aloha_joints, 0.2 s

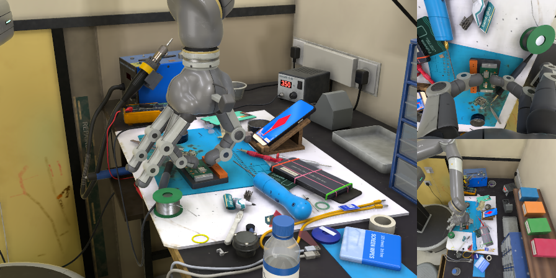R joints -45 79 -68 119 -69 -77 -65, 497 -89 32, -2 -1 -100, -97 -25 2, 12, tips 0 -19 159, 30 115 165, 0 16 160, -30 116 164. Torso joints 679. Base. Camera 402 -833 381, 13 92 -37, 99 -15 -1
[-0.778, 1.374, -1.189, 2.084, -1.199, -1.351, -1.135, 0.08, 0.000, -0.019, 0.159, 0.030, 0.115, 0.165, 0.000, 0.016, 0.160, -0.030, 0.116, 0.164, 0.679, 0.000, 0.000, 0.000]

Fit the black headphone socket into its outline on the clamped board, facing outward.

[-0.807, 1.356, -1.191, 2.060, -1.227, -1.342, -1.061, 0.07, 0.000, -0.019, 0.159, 0.030, 0.122, 0.160, 0.000, 0.015, 0.160, -0.030, 0.122, 0.159, 0.679, 0.000, 0.000, 0.000]
